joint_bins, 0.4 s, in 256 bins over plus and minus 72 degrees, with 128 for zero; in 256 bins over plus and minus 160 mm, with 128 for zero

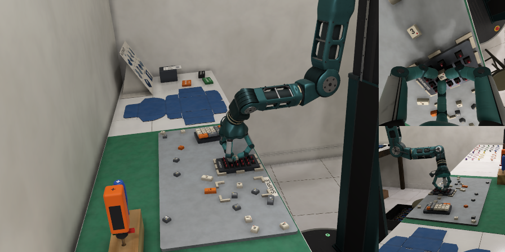R joints -2 0 93 -38 -81 -107, 406 -55 33, 0 0 -100, -36 93 0, 17, tips 0 -18 136, 14 8 136, -14 8 137. Torso joints 791. Base. Camera 787 1029 663, -19 -90 -39, -96 25 -9

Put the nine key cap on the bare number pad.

128 128 128 128 128 128 38 128 126 128 130 129 128 126 129 129 128 128 128 128
